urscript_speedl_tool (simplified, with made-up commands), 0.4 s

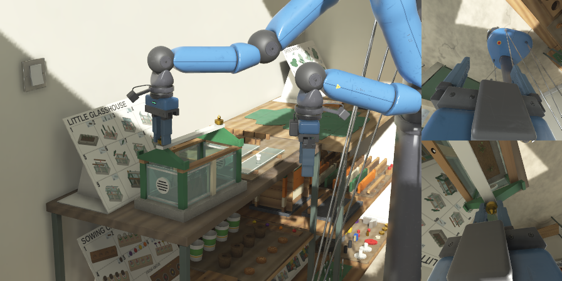R -133 512 1786, 0 100 0, 66 0 -75, 25. L 243 519 1581, 0 100 0, 7 0 100, 94. Base. Camera 734, 0 28 96, 100 -1 0

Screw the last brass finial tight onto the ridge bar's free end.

right: speedl(in_tool([-0.001, -0.001, 0.000, 0.00, 0.00, 0.06]), a=5)
right: rq_move(156)
left: speedl(in_tool([0.000, 0.000, 0.000, 0.00, 0.00, 0.00]), a=5)
left: rq_move(0)
set_base([0.000, 0.000, 0.000])
